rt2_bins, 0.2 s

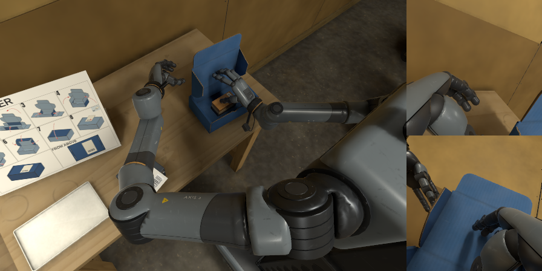R 552 -66 910, 83 23 -51, 54 -9 84, 95, tips 17 -8 123, 29 103 124, 6 104 124, -18 104 121. L 651 66 989, 0 -83 -56, -100 5 -7, 50, tips 17 -13 123, 26 -79 125, 6 -79 125, -16 -80 121. Base. Camera 130 406 1694, 34 -33 -88, -62 -78 5

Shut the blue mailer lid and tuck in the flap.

0 128 128 128 128 128 128 0 128 129 129 128 128 128 128 128 128 128 128 128 142 106 158 148 116 125 124 128 128 128 128 128 128 128 128 128 128 128 128 128 128 128
